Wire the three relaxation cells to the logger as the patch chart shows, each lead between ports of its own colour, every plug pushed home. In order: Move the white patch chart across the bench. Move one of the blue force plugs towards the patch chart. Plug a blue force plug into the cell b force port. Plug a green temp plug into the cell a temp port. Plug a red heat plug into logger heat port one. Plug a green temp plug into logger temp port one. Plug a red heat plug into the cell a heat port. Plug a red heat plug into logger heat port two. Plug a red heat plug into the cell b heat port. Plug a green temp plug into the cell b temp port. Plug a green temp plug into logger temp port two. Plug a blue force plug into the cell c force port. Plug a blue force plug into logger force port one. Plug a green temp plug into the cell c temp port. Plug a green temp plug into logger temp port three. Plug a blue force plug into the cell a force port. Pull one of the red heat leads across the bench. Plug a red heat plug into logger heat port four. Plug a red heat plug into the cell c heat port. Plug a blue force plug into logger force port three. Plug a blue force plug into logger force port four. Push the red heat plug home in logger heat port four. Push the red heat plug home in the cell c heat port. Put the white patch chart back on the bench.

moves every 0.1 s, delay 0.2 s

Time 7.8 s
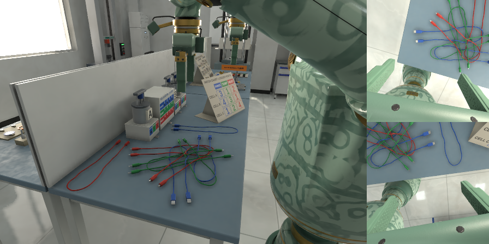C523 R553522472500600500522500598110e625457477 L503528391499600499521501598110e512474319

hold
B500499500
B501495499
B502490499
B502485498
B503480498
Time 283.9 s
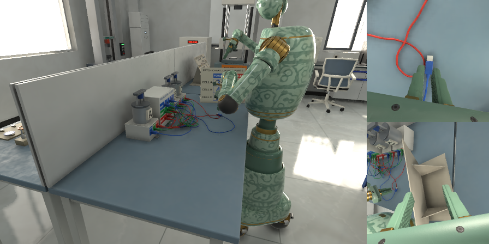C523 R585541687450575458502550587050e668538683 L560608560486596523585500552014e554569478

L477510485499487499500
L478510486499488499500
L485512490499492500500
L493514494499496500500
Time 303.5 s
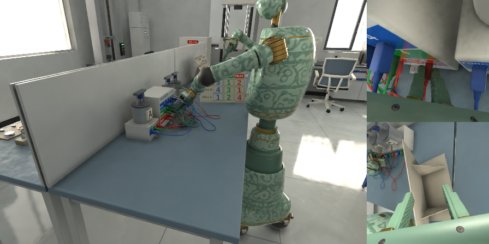C523 R585541687450575458502550587050e668538683 L489607549432563462522567571012e532543503

hold
L503499499500500500511
hold
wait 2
L501498500
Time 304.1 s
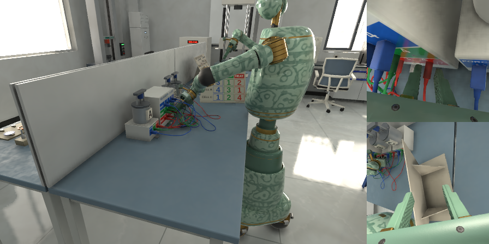C523 R585541687450575458502550587050e668538683 L490607549432563463523567571023e532543503

L504496502
L507492503e498495503
L511489506
L512488507
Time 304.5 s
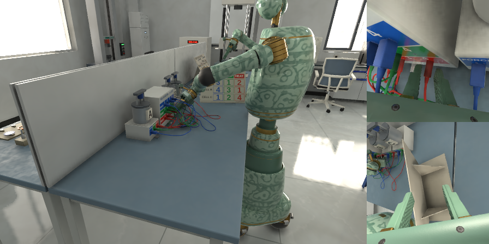C523 R585541687450575458502550587050e668538683 L490606549432563462522567571023e532543503

L513488507
L512489506
L509492505
L505495503
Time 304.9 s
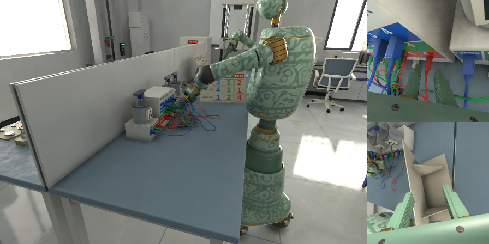C523 R585541687450575458502550587050e668538683 L495601552432563462522567571023e531541504

hold
hold
hold
hold
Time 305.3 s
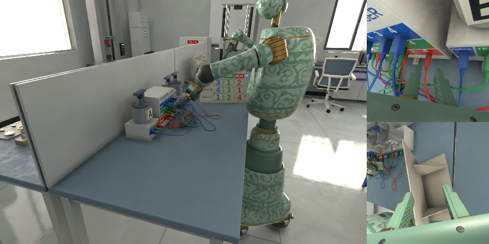C523 R585541687450575458502550587050e668538683 L498599553432563462522567571023e531541505

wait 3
R500502496500500500510 L501497501
R501504491 L504494503
R503507483 L508489507500500499500
R504511475500501500500 L511483509501500499500
R505514468 L512477508503499498500
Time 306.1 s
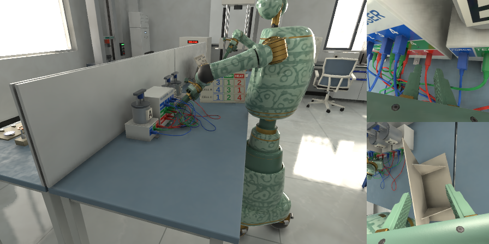C523 R585542685450575458502550587060e669539683 L498598554432563462522567571023e531540506

R505515465500501501500 L511471506505498497500
R505514467 L509467501509498495500
R505512471499501500500 L506464496512499493500
R504508479 L503467489513501492500
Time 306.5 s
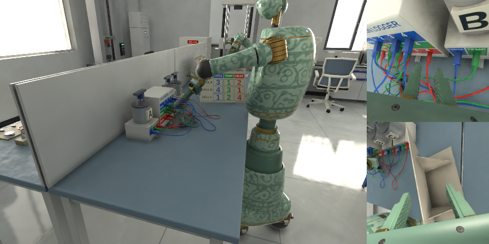C523 R587548673449575459503549587060e672549677 L503589557434566464523563574023e529534507

R502505487 L502473483513504492500
R501503494 L501483473513509492500
L499492464511514493500
L499500456510519493500
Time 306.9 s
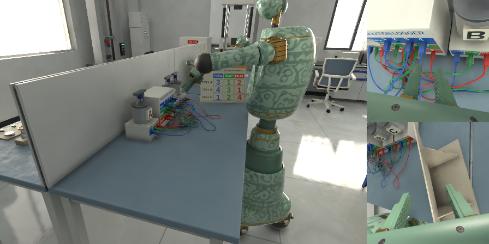C523 R589552664448575459504550587060e674554672 L505575554442579480531545584023e527527493

L499504453509521493500
L500505451508523492500
L501506452508523492500
L501506452507523491500
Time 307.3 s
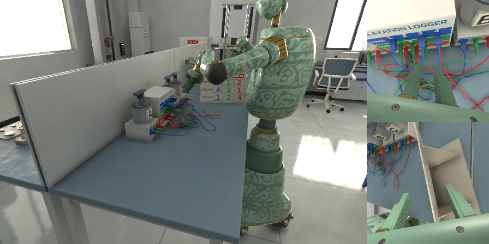C523 R589552663448575459504550586060e674555672 L505574536450586507556527578023e538532461

L501505452506523491500
L501504456505521491500
L501503462504518492500
L500502473503513495500
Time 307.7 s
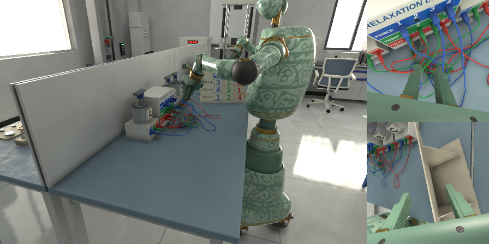C523 R589552663448575459504550586060e674555672 L506577515469590530582510556023e559524436

L500501483502508497500
L501501492500504498500
hold
hold
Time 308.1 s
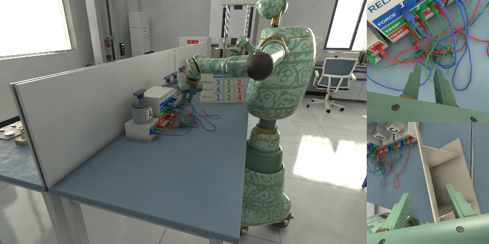C523 R589552663448575459504550586060e674555672 L506578503483590539592500539023e567520430

hold
L501498506500500500496
L502496513
L504492524
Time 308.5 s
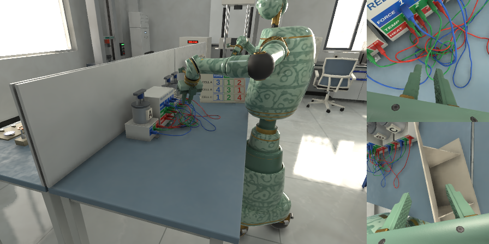C523 R589552663448575459504550586060e674555672 L506578502484591539593500538023e567520430

L505489535
L507488544500499500500
L507489550500497500500
L507494552500494500500
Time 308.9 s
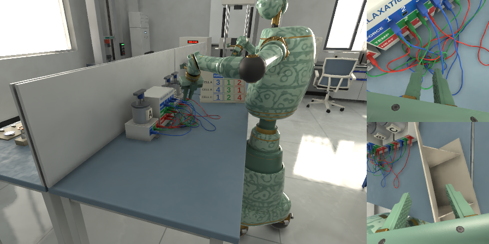C523 R589552663448575459504550586060e674555672 L508574514484591539593500538019e561522434

L507501551500489500500
L506508550500484500500
L506514550500480500500
L506517550501478500500
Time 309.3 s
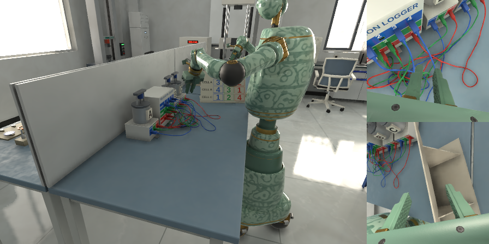C523 R589552663448575459504550587060e674555672 L510573537479591536587500549019e548529447

L506518550501477500500
L506519549500476500500
L506519549500476500500
L506519549500477500500
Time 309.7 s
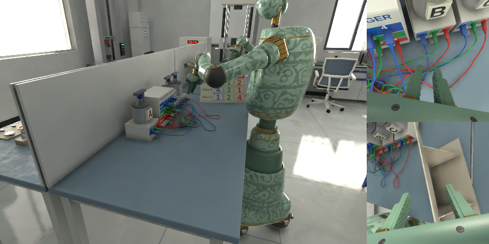C523 R589552663448575459504550587060e674555672 L513581559469591528567500575019e536536468

L507518549500479500500
L508517550500483500500
L507514550501487500500
L508512552501492500500
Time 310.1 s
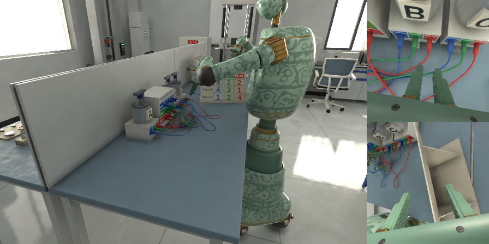C523 R589552663448575459504550587060e674555672 L515589581461591516539500592019e531541496

L507511551
L504511546
L500511538
R500499499 L496512526501500499500
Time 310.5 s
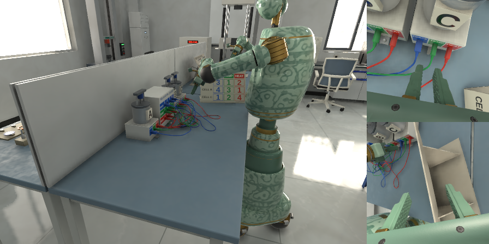C523 R589552663448575459504550587060e674555672 L518594603459591512530500595019e536543521

L493512515
L492510507
L494507502
L497504500
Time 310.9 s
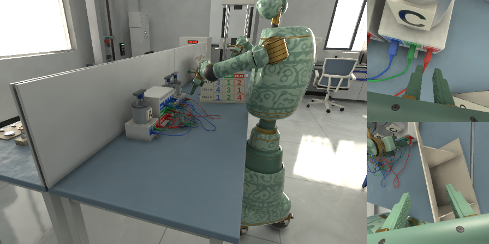C523 R589552663448575459504550586060e674555672 L516599614460591512530500595019e541544534

L499502499
hold
hold
L498502500
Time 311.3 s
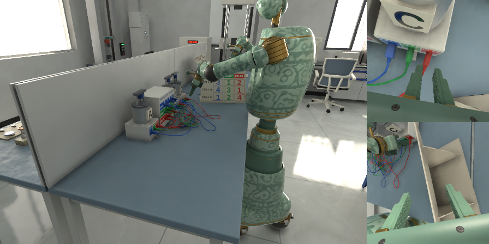C523 R589552663448575459504550586060e674555672 L515600614460591513530500595019e542545535

L495504501
L493506501
L492508501
L492509501
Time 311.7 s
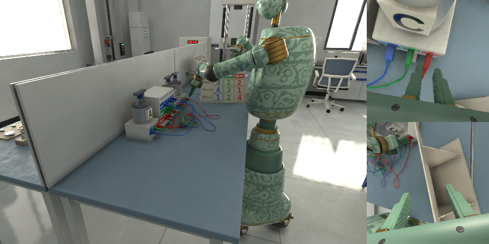C523 R589552663448575459504550586060e674555672 L514601614460591513530500595019e542545535

L494508502
L496508502
L497508501
L497506500
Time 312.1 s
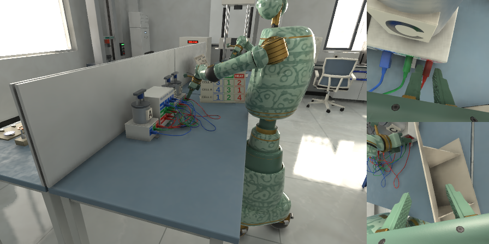C523 R589552663448575459504550586060e674555672 L511605615460591513530500595019e544546536

L498504500
L499502500
hold
hold
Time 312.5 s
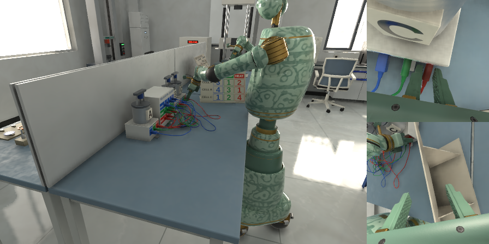C523 R589552663448575459504550586060e674555672 L509608615460591513530500595019e545546538

L500499500500500500481
hold
hold
hold
hold
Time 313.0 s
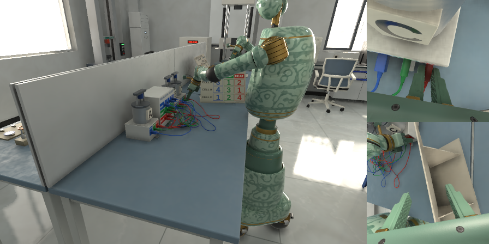C523 R589552663448575459504550586060e674555672 L509608615460591513530500595012e545546538

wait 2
L498500500
L496500501
L494500501
L493500501500500501500
L493500501
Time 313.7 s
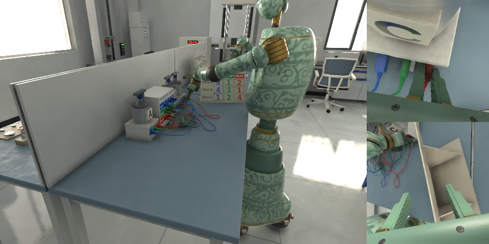C523 R589552663448575459504550586060e674555672 L509608615461591513530500595012e545546538

hold
hold
L497500500
L500500499
L501500499
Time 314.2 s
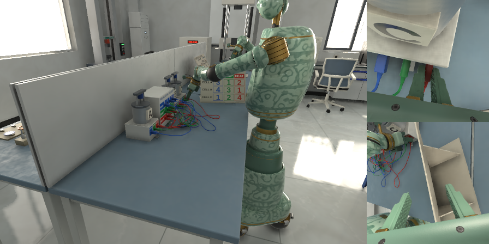C523 R589552663448575459504550586060e674555672 L509608615461591512530500595012e546546539

hold
hold
L500499499500500500518
hold
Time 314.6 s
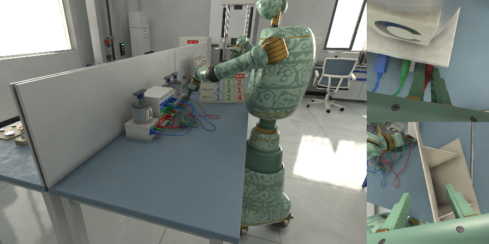C523 R589552663448575459504550586060e673555672 L509608615460591513530500595012e545546538

hold
hold
L502498500
L503495499
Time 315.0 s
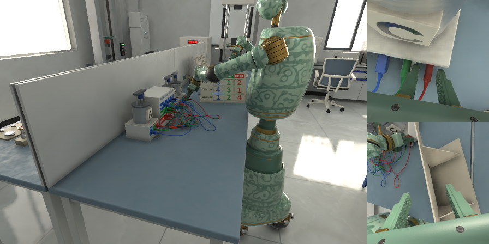C523 R589552663448575459504550586060e674555672 L509608615460591513530500595030e545546538

L505489497
L509482495e492493492
L510476490
L508471484
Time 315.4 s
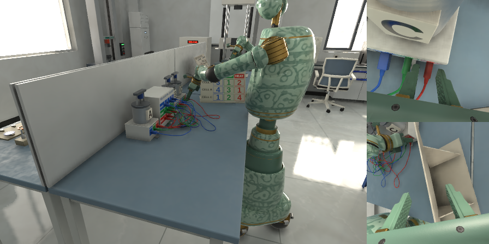C523 R589552663448575459504550586060e674555672 L510606615460591513530500595030e544546536

L504468476
L499467469
L496466464499500500500
L495465460
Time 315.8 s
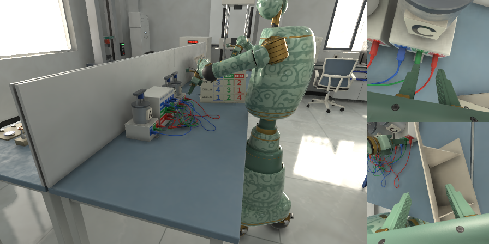C523 R589552663448575459504550586060e674554672 L514594608460591513530499595030e538543528

L494466459499501500500
L494469458499503500500
L493474456499506500500
L493479454499510499500
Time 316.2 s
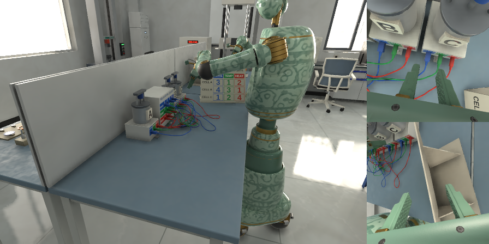C523 R589552663448575459504550586060e674555672 L512579592459590514531500595030e531537512

L493483452500514499500
L493486451500516500500
L494488450499517500500
L494488450499518500500
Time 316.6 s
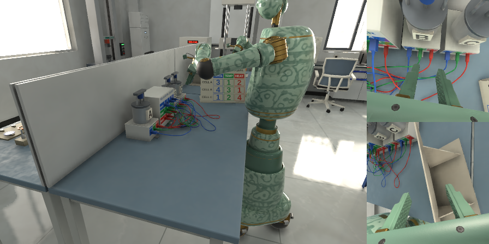C523 R589552663448575459504550586060e674555672 L509569572462590519545499589030e529533490

L494488450499518500500
L494488450500518500500
L494488450500517500500
L494487450499516500500
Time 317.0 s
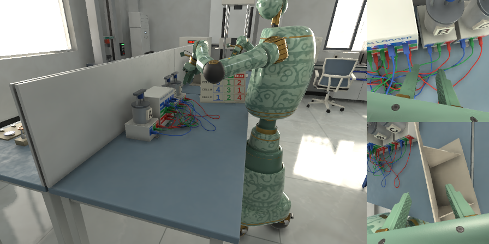C523 R589552663448575459504550586060e674555672 L506564551468590528566500575030e535531466

L494485450499513500500
L493483451500509499500
L493481451500506499500
L493480452
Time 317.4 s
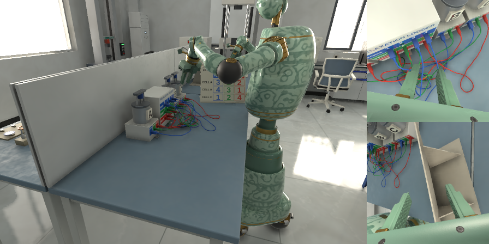C523 R589552663448575459504550586060e674555672 L504558529475591534582501557030e547527447

L494480455
L494482460
L495486469
L497491479
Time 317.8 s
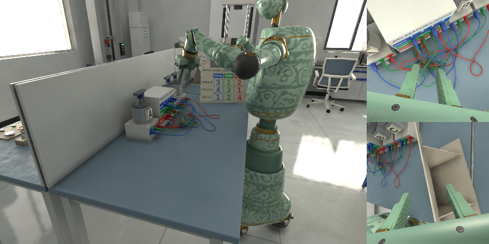C523 R589552663448575459504550586060e674554672 L501550509478591536585500553030e558520436

L498495489
L499497496
hold
hold
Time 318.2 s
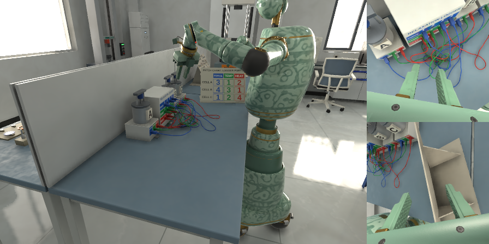C523 R589552663448575459504550586060e674554672 L499546499478591536585499553030e563517432

hold
R499503499500500500490
R496507497
R493512495
R490515493
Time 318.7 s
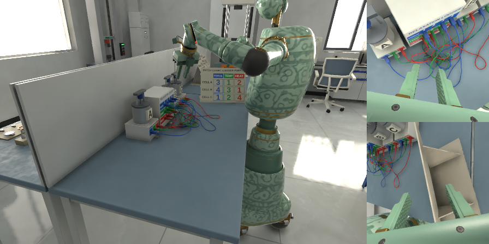C523 R589553663448575459504550586059e674555672 L499545499478591536585500553030e563517432

R489516492
R489516491
R489515491
R490514492500500501500
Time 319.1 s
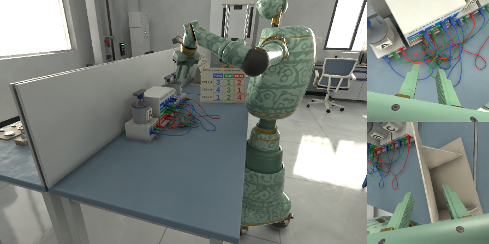C523 R585559660448575459504550586050e672557671 L499545499478591536585500553030e563517432

R493510494
R496506496
hold
hold
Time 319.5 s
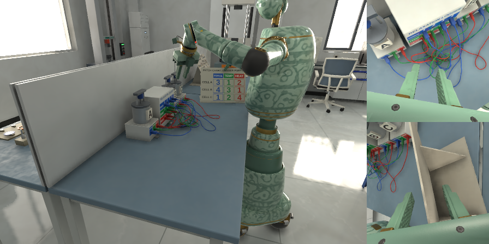C523 R580565657448575459504550586050e671560669 L499545499478591536585500553030e563517432

R500500500
hold
R500500500500500500460
R500500500500500500460
R500500500500500500460
R501499500500500500482
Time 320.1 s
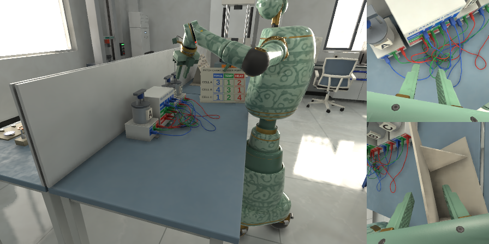C523 R580566656448575459504550586049e671561669 L499545499478591536585500553030e563517432

hold
R500500500
hold
hold
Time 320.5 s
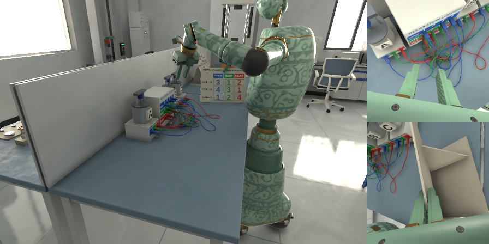C523 R580566656448575459504550586003e671561669 L499545499478591536585500553030e563517432

R500496500
R501490500
R501482500
R500475500
R500470498500499501500
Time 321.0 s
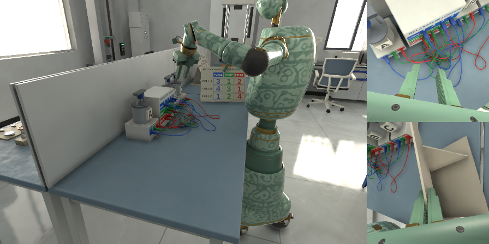C523 R580563657448575459504550587003e670560670 L499545499478591536585500553030e563517432

R499468494500498500500
R497473485500494500500
R495479474500489501500
R492487461500483501500
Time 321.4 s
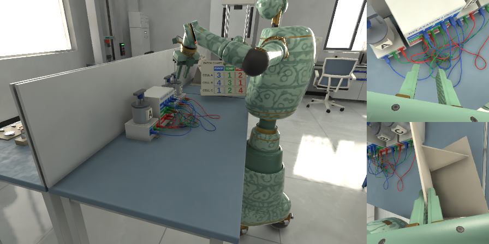C523 R579551655450575458502550587003e666554676 L499545499478591536585500553030e563517432

R490492451500479501500
R489495446499477501500
R489496446499477501500e452493509
R490497446500477500500e440502501
